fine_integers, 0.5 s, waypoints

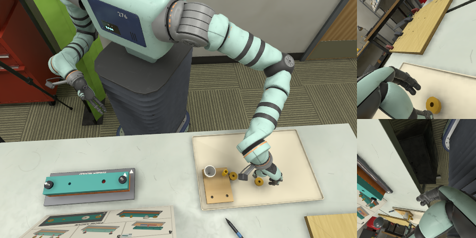R 307 -18 134, 43 87 24, -21 36 -91, 81, tips 13 -10 103, 18 89 104, 3 90 105. L 235 629 56, 0 0 -100, 15 -99 0, 41, tips 12 -13 104, 17 -66 105, 3 -66 105. Base. Camera 550 440 792, -45 -21 -87, -47 88 3
30688,-1814,13355,-12148,5268,-941,8060,1261,-1034,10330,1784,8898,10428,339,8963,10528,23511,62862,5619,31307,2359,-29,4070,1215,-1293,10395,1733,-6614,10538,299,-6632,10495,0,0,0

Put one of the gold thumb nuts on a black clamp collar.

30708,-1779,13335,-12149,5257,-950,8060,1258,-1031,10331,1785,8895,10429,337,8960,10529,23490,62901,1785,31308,2359,-18,4084,1224,-1272,10395,1731,-6631,10540,301,-6637,10491,19,-7,-3
